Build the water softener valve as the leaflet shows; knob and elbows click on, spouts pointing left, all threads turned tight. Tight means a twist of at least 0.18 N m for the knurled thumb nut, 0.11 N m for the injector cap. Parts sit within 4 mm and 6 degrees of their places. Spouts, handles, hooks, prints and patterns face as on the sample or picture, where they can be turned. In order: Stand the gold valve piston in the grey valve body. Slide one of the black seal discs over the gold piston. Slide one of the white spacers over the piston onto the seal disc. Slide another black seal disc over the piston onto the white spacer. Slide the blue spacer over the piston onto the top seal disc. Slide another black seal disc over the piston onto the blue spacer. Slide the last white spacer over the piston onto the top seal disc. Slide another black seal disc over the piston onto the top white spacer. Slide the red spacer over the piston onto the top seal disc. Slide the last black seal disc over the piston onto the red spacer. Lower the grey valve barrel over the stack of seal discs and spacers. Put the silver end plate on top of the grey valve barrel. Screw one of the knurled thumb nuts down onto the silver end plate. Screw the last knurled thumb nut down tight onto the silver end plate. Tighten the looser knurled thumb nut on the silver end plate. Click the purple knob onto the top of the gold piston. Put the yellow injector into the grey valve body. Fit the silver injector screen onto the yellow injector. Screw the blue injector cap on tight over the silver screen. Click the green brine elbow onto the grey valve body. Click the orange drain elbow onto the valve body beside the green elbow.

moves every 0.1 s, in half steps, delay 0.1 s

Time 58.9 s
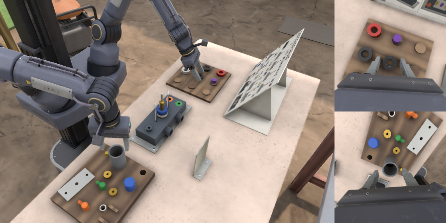C547 R461667368500600500400500504066e386593384 L542691486548586485470500405054e471582525

hold
hold
hold
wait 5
R499500503
hold
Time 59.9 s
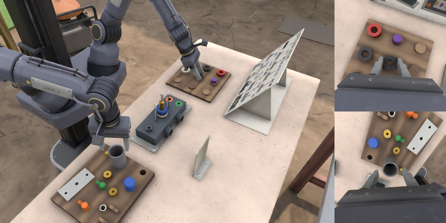C547 R461667368500600500400500504066e386593384 L542691487548586485470500405039e471582525

hold
R498498501
hold
L498496501
L498480501
L496460498
L486448483
L476444463498504501500
